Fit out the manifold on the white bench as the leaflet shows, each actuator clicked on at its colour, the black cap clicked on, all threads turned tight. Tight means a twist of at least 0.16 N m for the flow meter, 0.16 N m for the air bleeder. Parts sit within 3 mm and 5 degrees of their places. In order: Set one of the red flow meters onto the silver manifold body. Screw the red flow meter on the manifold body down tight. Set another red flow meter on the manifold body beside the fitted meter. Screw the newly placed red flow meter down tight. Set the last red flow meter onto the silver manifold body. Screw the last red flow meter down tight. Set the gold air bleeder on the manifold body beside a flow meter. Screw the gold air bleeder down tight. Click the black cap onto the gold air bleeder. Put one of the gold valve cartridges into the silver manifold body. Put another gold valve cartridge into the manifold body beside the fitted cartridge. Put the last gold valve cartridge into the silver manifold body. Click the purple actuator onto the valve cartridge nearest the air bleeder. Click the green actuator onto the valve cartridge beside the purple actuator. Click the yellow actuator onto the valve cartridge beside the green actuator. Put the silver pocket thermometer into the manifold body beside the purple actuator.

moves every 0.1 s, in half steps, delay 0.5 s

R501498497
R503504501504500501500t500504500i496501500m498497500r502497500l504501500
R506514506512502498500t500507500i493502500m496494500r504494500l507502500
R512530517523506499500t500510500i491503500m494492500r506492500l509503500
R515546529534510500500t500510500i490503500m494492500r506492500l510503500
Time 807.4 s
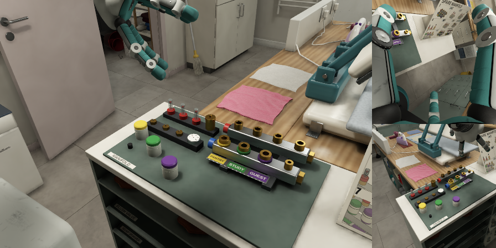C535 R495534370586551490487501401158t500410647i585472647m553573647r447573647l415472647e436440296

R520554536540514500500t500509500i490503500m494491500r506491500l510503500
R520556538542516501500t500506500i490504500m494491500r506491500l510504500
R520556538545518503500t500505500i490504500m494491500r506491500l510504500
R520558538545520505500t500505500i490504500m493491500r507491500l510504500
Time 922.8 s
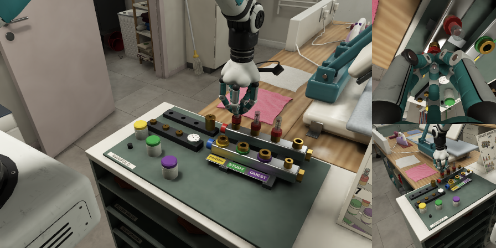C535 R533604419500600500409500459009t500488646i512497646m507510645r493510646l489496645e482481354

R499500498500608500500
R499500498501608502500
R497500499501608502500
R497500499500608500500
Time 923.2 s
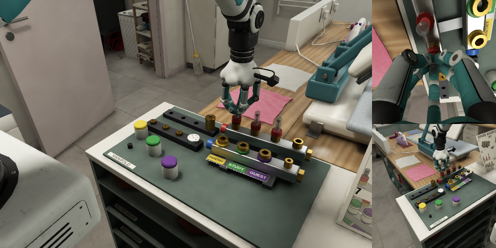C535 R533604419500600500407500537009t500488646i512497646m507510645r493510646l489496645e481481354

R497500499500608500500
R497500499502610499500
R499500498502610499500
R499500498500608500500
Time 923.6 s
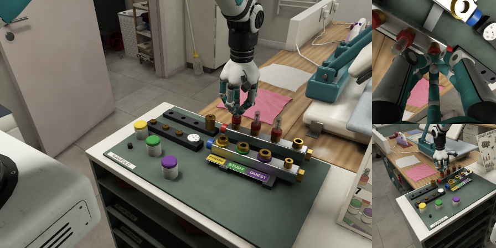C535 R533604419500600500462500592009t500488646i512497646m507510645r493510646l489496645e482481355

R499500498500608500500
R497500499500608500500
R499500498502608499500
R499500498502608499500
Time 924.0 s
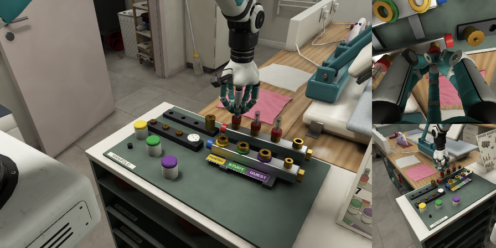C535 R533604419500600500540500592009t500488646i512497646m507510645r493510646l489496645e481481354

R499500498502608499500t500521486i473508480m485479482
R500500500500608500500
R500500500500610500500
R499500498502610499500
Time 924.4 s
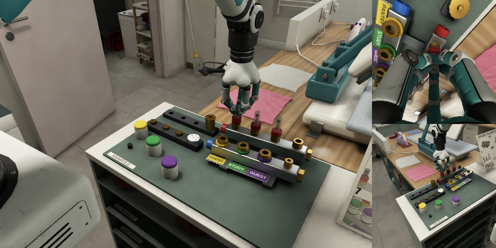C535 R533604419500600499594500535009t500488646i512497646m507510645r493510646l489496645e481481355

R499500498502608499500
R499500498500608500500l525508481
R499500498500608500500
R499500498500608500500
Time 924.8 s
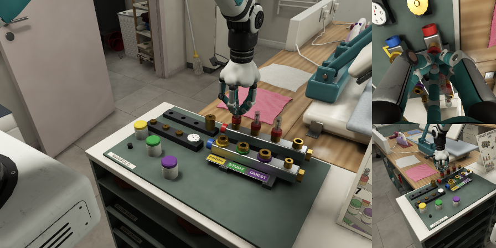C535 R533604419500600499591500458009t500488646i512497646m507511645r493510646l489496645e482481355

R499500498500608500500
R499500498500592500500t500513492i483505489m491487490r510485489l516505490
R499496498500552500500t500502499i497501499m498498499r502497499l503501499
R499494496t500499500i501500500m500501500r500501500l499500500
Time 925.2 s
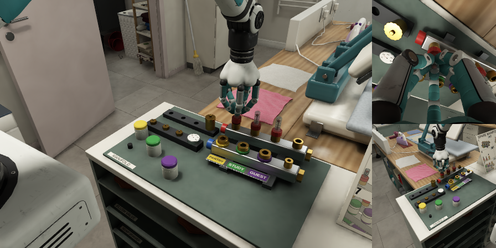C535 R533604419500600500532500405009t500488646i512497646m507511645r493510646l489497645e482481355

hold
Rt500500499i500500499m500500499r500500499l500500499
Rt500500499i500500499m500500499r499500499l500500499
Rt500497499i503499499m502503499r498503499l497499499
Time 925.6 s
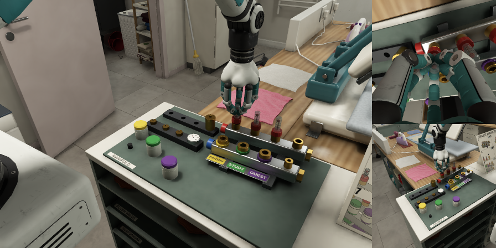C535 R533604419500600500464500407009t500488646i513497646m508511646r493510646l489497646e482481355

Rt500494500i505498500m504505500r496505500l494498500
R501496497502472499500t500494500m503504501
R501498497502430499500t500496501
R499498498500402500500t500499501l498499501
R499498498500392500500i500499500
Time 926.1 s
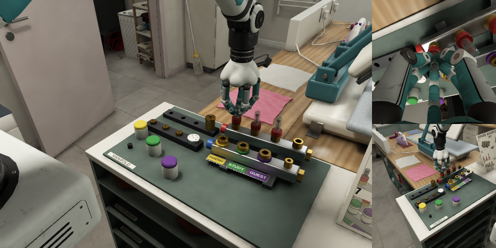C535 R533604419500600500462500408014t500485646i515496646m509512646r492512646l487496646e481481354

R499498498500392500500
R501498497500392500500
R499498498500392500500
R499498498500392500500
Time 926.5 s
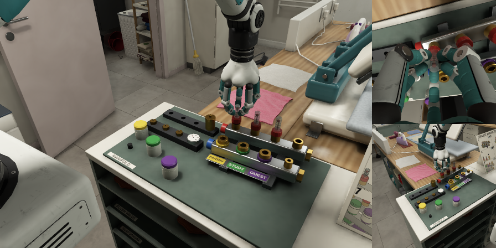C535 R533604419500600500494500400025t500479646i520495646m512517646r488516646l481494646e481480354

R499498498500392500500
R501498497500392500500
R501498497500392500500
R499498498500392500500
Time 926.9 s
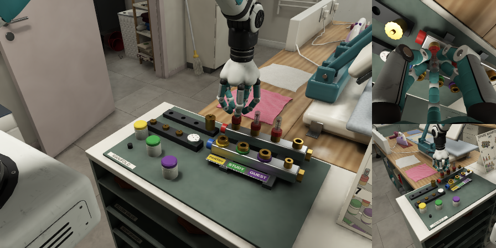C535 R533604419500600500560500420025t500479647i520494646m512517646r488517646l480494646e481481354

R499498496500392500500
R499498496500392500500
R499498498500392500500
R499498498500392500500
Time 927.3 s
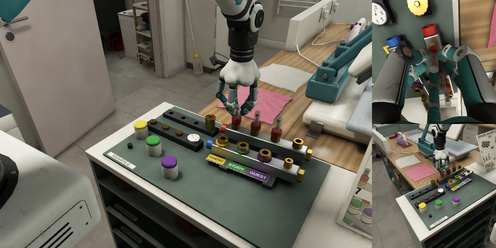C535 R533604419500600500599500487025t500479647i520494646m512517646r488517646l480494647e481481354

R499498498500392500500
R501498497500392500500
R501498497500392500500
R499498498500390500500
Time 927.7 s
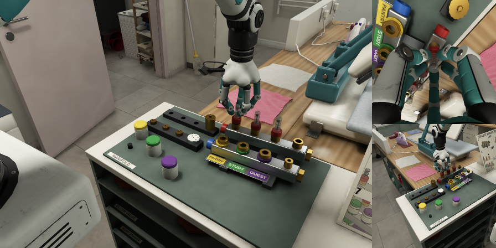C535 R533604419500600500572500569025t500479647i520494646m512517646r488517646l480494647e481480354

R499498498500390500500
R499498498500392500500
R499498496500392500500
R499498496500392500500
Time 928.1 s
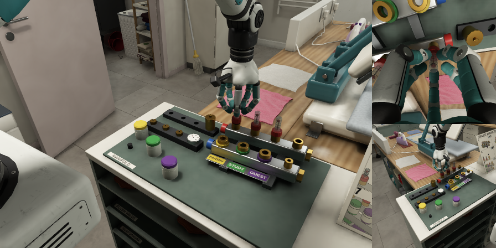C535 R533604419500600500501500600025t500479647i520494646m512517646r488517646l480494647e481481354

R499498498500392500500t500504500i497501500m498498500r501498500l503501500
R501498497500392500500t500505500i496501500m496495500r503495500l505501500
R501498497500392500500t500506500i496501500m497496500r503496500l505502500
R499498498502392499500t500506500i495502500m497496500r503496500l505502500
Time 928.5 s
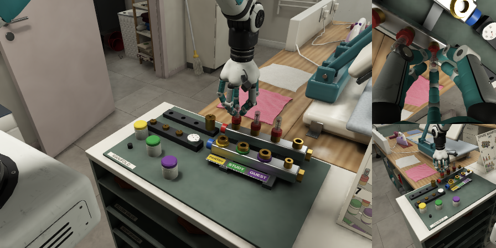C535 R533604419500600500428500570025t500479647i520494646m512517646r488517646l480494647e481481354

R499500498502400499500t500505500i495502500m497496500r503496500l505502500
R499500496500436500500t500501500i495502500r503496500
R499502496500476500500t500506496i493502495m496493495r504494495l507502495
R499504498t500515490i481505486m489482486r512485486l519506486
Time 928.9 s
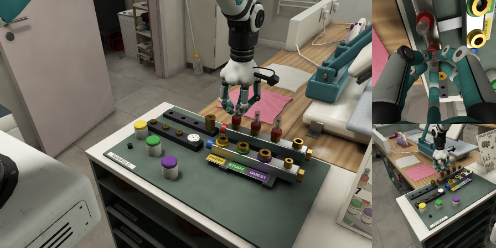C535 R533604419500600500400500497019t500483647i517494647m510514647r489514647l483494647e482481354

R499504498500508500500t500520487i476507482m487479482r515481482l524509482
R499502498500546500500t500513492i485504490m492485489r510488490l515506490
R499502498500584500500t500516490i480506486m489481485r513484487l520507486
R499500496500604500500t500520487i475507481m486477480r516480482l524508481
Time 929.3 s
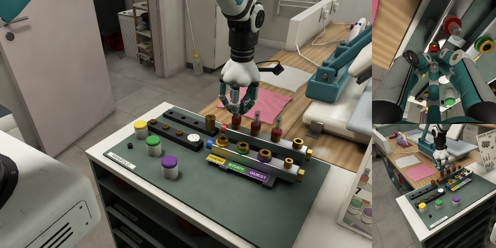C535 R533604419500600500418500443012t500486648i514496648m507512648r491511647l487495647e481481354

R499500496500610500500t500521485i473508479m484476478r516478480l526509479
R499500498500610500500
R499500496500610500500m484476478
R499500496500608500500t500522485i472509478m484475477r517477479l527508479
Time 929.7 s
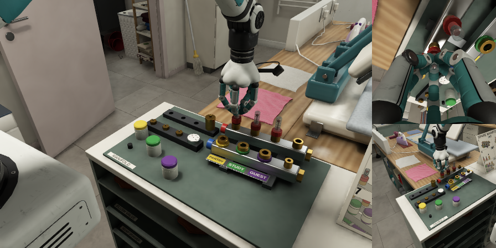C535 R533604419500600500408500461009t500488646i512496645m507511646r493510645l488497645e482481355

R497500499500608500500m484474476r517477478l528509478
R497500499500608500500t500523484i472509477
R497500499500608500500
R497500499502608499500
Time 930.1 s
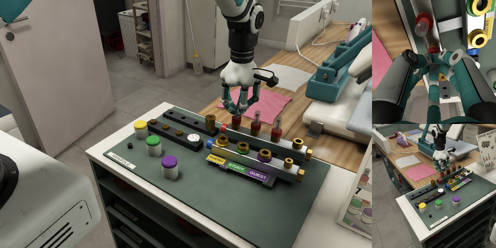C535 R533604419500600500408500539009t500488646i512496645m507511645r493510645l489497645e482481355

R497500499502610499500
R497500499501610502500
R499500498501608502500
R497500499500608500500
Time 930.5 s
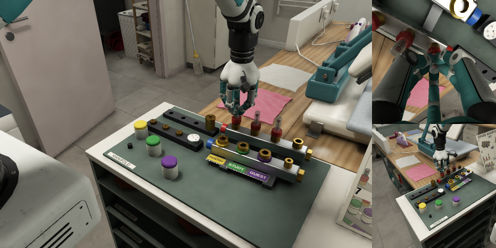C535 R533604419500600500464500593008t500488646i512496645m507511645r493510645l489497645e482481355

R497500499500608500500
R497500499500608500500
R500500500502608499500
R500500500502608499500
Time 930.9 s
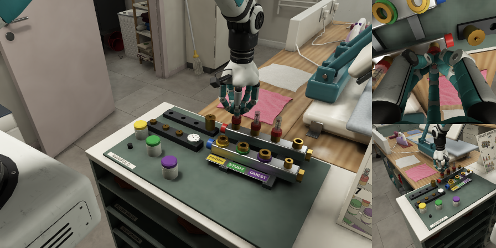C535 R533604419500600500542500591008t500488646i512496645m507511645r493510645l489497645e482481355

R500500500500608500500
R500500500500610500500
R499500498500610500500i472509478m484473476l528508478
R499500498502608499500
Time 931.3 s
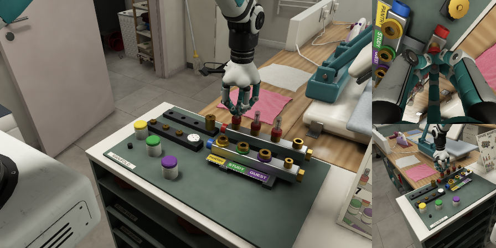C535 R533605419500600500590500543008t500488646i512496645m507511645r493510645l489497645e482481355

R499500498500608500500
R499500498500608500500
R499500498500608500500
R499500498500608500500
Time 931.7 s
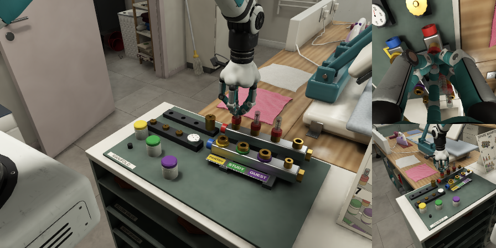C535 R533605419500600500589500455008t500488646i512496645m507511645r493510645l489497645e482481355

R499500498500608500500
R499498498500588500500t500513492i483506489m490484488r510486489l516504489
R499494498500548500500t500501499i498501499m499498499r501499499l502500499
Rt500499500i501500500m500501500r500501500l499500500
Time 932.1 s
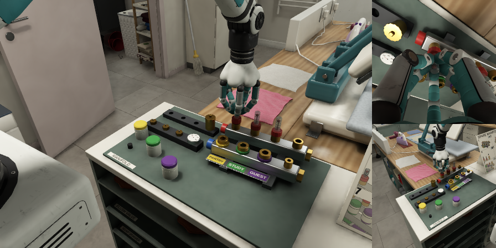C535 R533605419500600500531500405008t500488646i512496645m507511645r493510645l489497645e482481355

R499494498
Rt500500499i500500499m500500499r500500499l500500499
Rt500500499i500500499m500500499r499500499l500500499
Rt500496499i503499499m502503499r497503499l496499499
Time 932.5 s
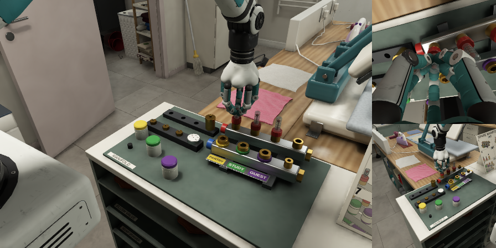C535 R533605419500600500467500405009t500488646i512496645m507511645r493510645l489497645e482481355

Ri503499499m502503499
R501496497500472500500l497499500
R501498497500430500500t500497501i502499501m501501501r499502501l497499501
R499500496500402500500m501501502r499501502l498499502
R499500496500392500500i502500502r499501502l498499502
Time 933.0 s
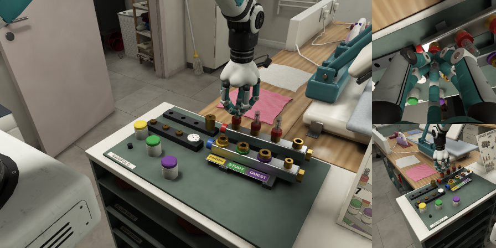C535 R533604419500600500461500408014t500486646i515495646m509513646r492512645l487496645e482481355

R499498498500390500500i501500501m501501501r499501501l498499501
R499498498502392499500
R499498498500392500500
R501498497500392500500t500499500
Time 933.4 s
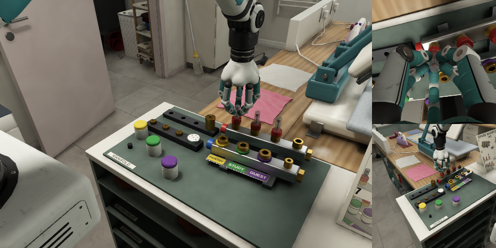C535 R533604419500600500494500400022t500481646i518494645m511516645r489515645l483495645e482481355

R501498497500392500500
R501498496500392500500
R499498498500392500500
R499498498500392500500
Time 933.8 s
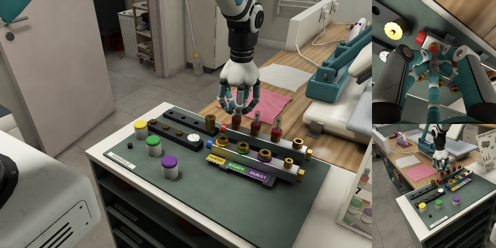C535 R533604419500600500567500426024t500480646i519494646m511517647r488516646l481494646e481481355

R499498498500392500500
R499498498500392500500
R499498498500392500500
R499498498500392500500
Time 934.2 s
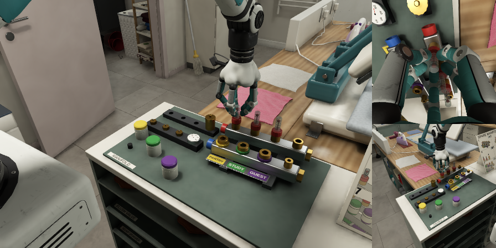C535 R533604419500600500600500497025t500480646i519494646m512517647r488516646l481494646e481481354

R501498497500392500500
R501498497500392500500
R499498496500392500500
R499498496500392500500
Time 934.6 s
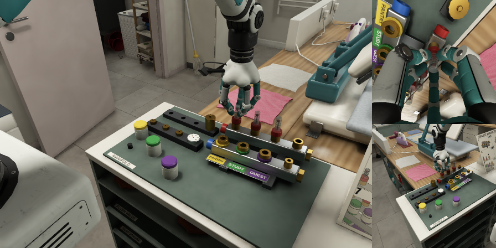C535 R533604419500600500579500562025t500479646i519494646m512517647r488516646l481494646e481481354

R499498498500392500500
R499498498500392500500
R499498498500390500500
R499498498500392500500
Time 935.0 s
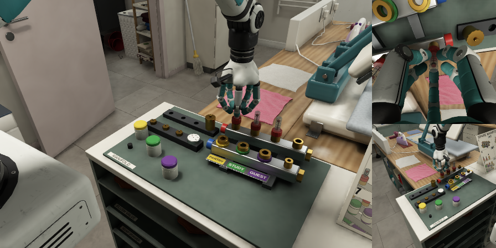C535 R533604419500600500501500600025t500479646i519494646m512517647r488516646l481494646e481481354

R501498497500392500500t500502500i497501500m498497500r502498500l502501500
R499498496500392500500t500506500i495501500m497495500r503497500l504501500
R499498496500392500500t500509500i495502500r503496500
R499498498502392499500t500504500i495502500m497495499r503496500l504501500
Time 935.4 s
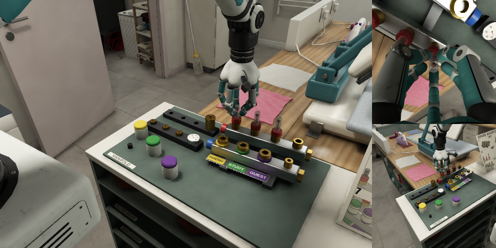C535 R533604419500600500429500570025t500479646i519494646m512517647r488516646l481494646e482481354

R501498497502398499500t500502500i495502500m497496499r503496500l504501500
R499500498500436500500t500499500i498501500r503496500l504501500
R499502498500476500500t500501499i498500499m500498499r501499499l501500499
Rt500511494i485504491m492487491r509488491l513504492
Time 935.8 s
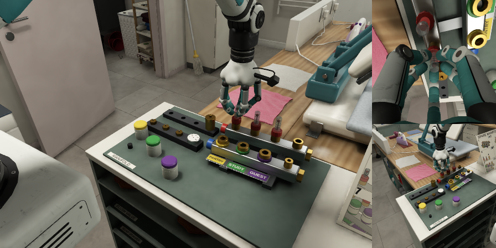C535 R533604419499600500400499497019t500483646i516494647m510514647r490514647l483495646e482481355

R499504498500508500500t500520488i473507480m485478481r515479481l523508482
R499504498500546500500t500523484i468509474m482474475r519475476l528510477
R499502498500586500500t500522485m482474476
R499500498500606500500t500522485m482474476r518475476l528509478
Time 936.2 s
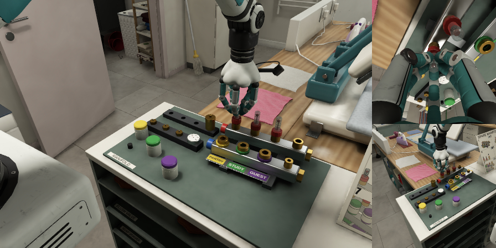C535 R533604419500600500418500443013t500485647i514496648m508512647r492511647l486495647e482481355

R499500498500610500500t500523484i468509474m482473475r519474475l529509477
R499500498500610500500
R499500498500608500500
R499500498500608500500
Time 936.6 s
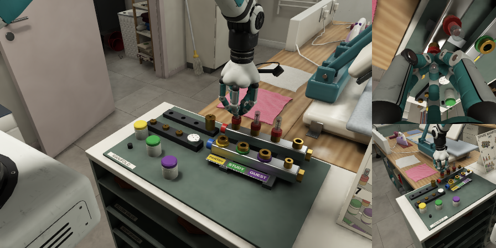C535 R533605419500600500408500461008t500488645i512497646m507510645r493510645l488496645e482481355

R499500498500608500500
R499500498500610500500
R499500498500610500500
R499500498500608500500
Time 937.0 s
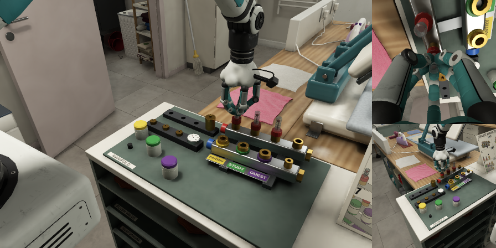C535 R533605419500600500408500539008t500488645i512497646m507510645r493510645l488496645e482481355

R499500498500608500500
R499500498500608500500
R499500498500608500500
R499500498500608500500
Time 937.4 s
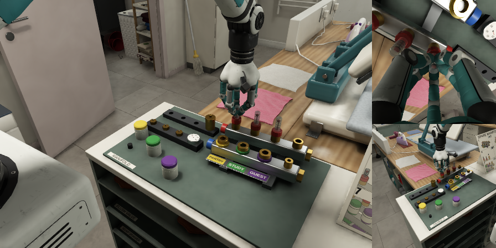C535 R533605419500600500455500589008t500488645i512497646m507510645r493510645l488496645e482481355

R499500498502608499500
R499500498502608499500
R499500498500610500500
R499500498500610500500
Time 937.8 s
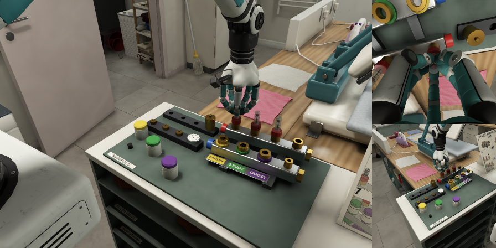C535 R533605419500600500542500591008t500488645i512497646m507510645r493510645l488496645e482481355

R499500498500608500500i468508474m482474475r520475475l528508478
R499500498500608500500
R499500498500608500500
R497500499500608500500
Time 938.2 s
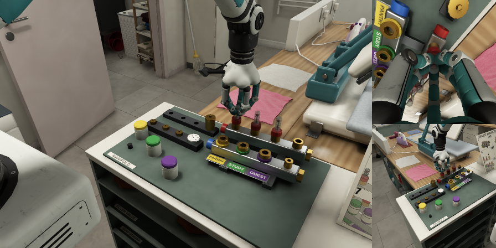C535 R533605419500600500594500534008t500488645i512497646m507510645r493510645l488496645e482481355

R497500499502608499500
R499500498502608499500
R499500498500608500500
R499500498500610500500
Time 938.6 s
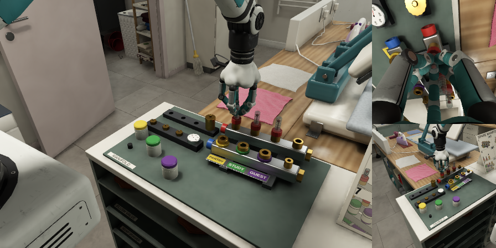C535 R533605419500600500590500456008t500488645i512497646m507510645r493510645l488496645e482482355

R499500498500610500500
R499498498500588500500t500513492i481505488m489484488r512485488l517505490
R499496498500546500500t500501499i498501499m499498499r501498499l502501499
R499494498t500499500i501500500m500501500r500501500l499500500
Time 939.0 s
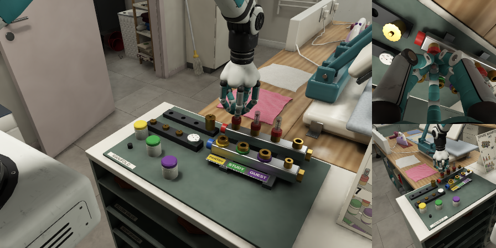C535 R533605419500600500531500405008t500488645i512497646m507510645r493510645l488496645e482481355

hold
Rt500500499i500500499m500500499r500500499l500500499
R499496498t500499499i500500499m500500499r500500499l500500499
Rt500496499i503499499m502503499r498503499l497499499
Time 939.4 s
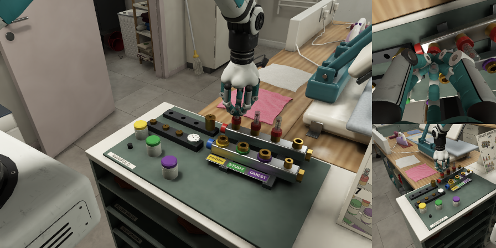C535 R533605419500600500463500407009t500487646i512497646m507510646r493510646l488496645e482481355

Rm502503499r497503499l496498499
R499496498500468500500l497499500
R499498498500426500500t500499501i503499501m502502501r498502501l498499501
R499498498500400500500t500499501i502499501l499500502
R499498498500392500500t500499501m502501501r499502501l499500501
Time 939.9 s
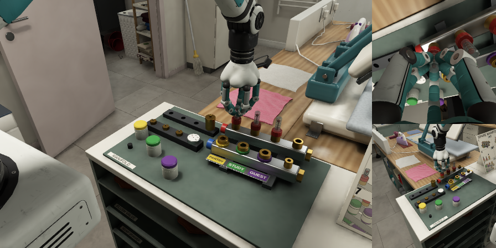C535 R533605419500600500462500408014t500485645i515496646m508512646r492512646l486496645e482481355

R499498498500390500500t500499501i501499500m501501501r499501501l499500501
R501498496500392500500
R501498496500392500500i501499500
R501498497501392502500
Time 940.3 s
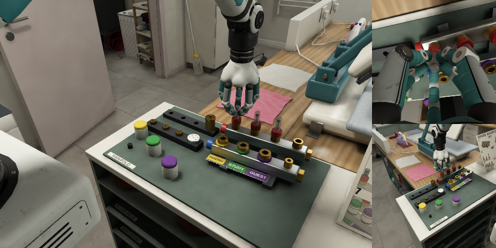C535 R533604419500600500496500400021t500481645i518495646m511515645r489515645l482494645e481481355

R499498498501392502500
R499500498500392500500
R499498498500392500500
R499498498500392500500
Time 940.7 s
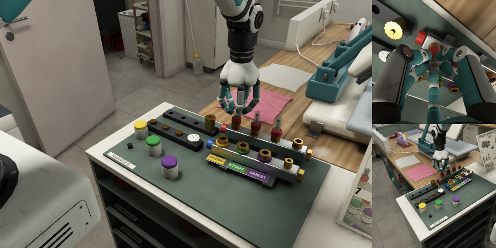C535 R533604419500600500569500427024t500480647i519494646m512516647r488516647l481494646e481481355

R501498497500392500500
R499498496500390500500
R499498496500390500500
R499498498500392500500l499499500
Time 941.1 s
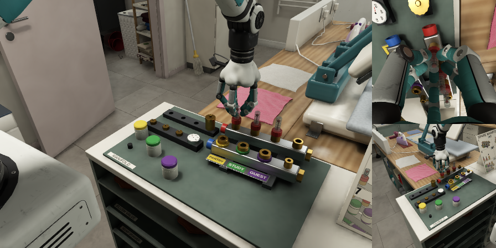C535 R533604419500600500599500489025t500480647i519494646m512516647r488517647l481494646e482481355

R501498497500392500500
R499498498500392500500t500501500m499499500l500500501
R499498498500392500500t500504500i497501500m497496500r503497500l504501500
R499498498500392500500t500505500i496501500r503496500
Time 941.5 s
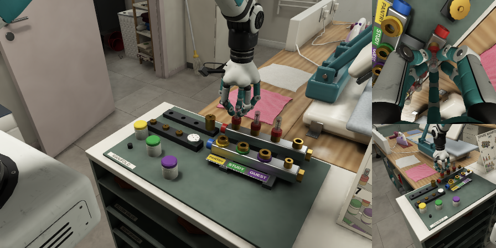C535 R533604419500600500577500564025t500480647i519494646m512516647r488517647l481494646e481481355

R501498497500392500500t500505500m497496500r503496500l505502500
R501498497500392500500t500505500i496501500m497495500r503495500l505502500
R499500498500424500500t500504500i496502500m497496500r503495500l505502500
R499502498500466500500t500500499i496502500m499499499
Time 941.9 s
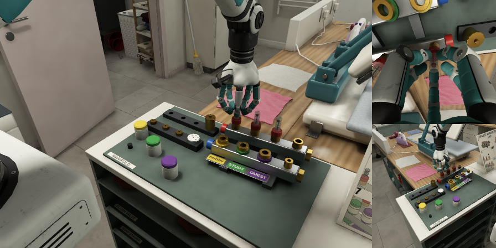C535 R533604419500600500498500600024t500481647i519494646m512516647r488516647l481494647e481481355

Rt500504498i497501498m497496497r503497498l504501498
R499504496500502500500t500513492i485504490m490485489r510487489l516506489
R499504496500532500500t500521487i476507482m484477481r516479481l525509481
R499504496500574500500t500519488m485478482r515480482l524508482
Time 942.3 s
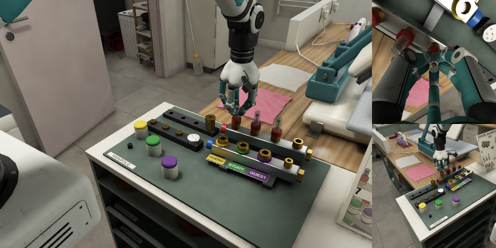C535 R533604419500600500428500570013t500486647i515495647m508512647r491512647l486495647e482481355

R499502496500598500500t500518489i478507485r514481484l522507484
R499502496500606500500
R499502496500608500500r514481483l523508483
R497502497500608500500
